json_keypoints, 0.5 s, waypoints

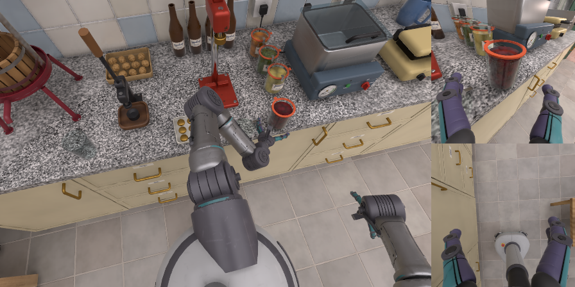R 417 63 127, 37 1 -93, 3 -100 0, 83, tips 0 -59 91, 8 58 92, -8 58 91. L 283 402 93, 65 70 -30, 73 -68 0, 83, tips 0 56 92, 8 -55 93, -8 -55 94. Camera -5 61 763, 10 44 -89, 97 -23 0
{"right": {"points": [372.6, 61.5, 238.2, 415.8, 114.1, 126.7, 418.5, 10.9, 126.8], "thumb": [0.0, -58.6, 90.7], "index": [7.6, 58.3, 91.6], "middle": [-7.6, 58.0, 91.5]}, "left": {"points": [205.2, 318.0, 129.4, 321.0, 366.6, 93.5, 245.4, 436.9, 93.4], "thumb": [0.0, 55.6, 92.5], "index": [7.6, -55.2, 93.4], "middle": [-7.6, -55.3, 93.5]}}

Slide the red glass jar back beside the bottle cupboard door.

{"right": {"points": [372.6, 61.4, 238.2, 415.8, 113.9, 126.7, 418.4, 10.7, 126.8], "thumb": [0.0, -59.0, 91.2], "index": [7.6, 57.4, 91.8], "middle": [-7.6, 57.7, 91.8]}, "left": {"points": [196.2, 308.0, 162.0, 308.5, 353.5, 113.6, 233.3, 423.4, 113.7], "index": [7.6, -55.1, 93.9], "middle": [-7.6, -55.4, 93.6]}}
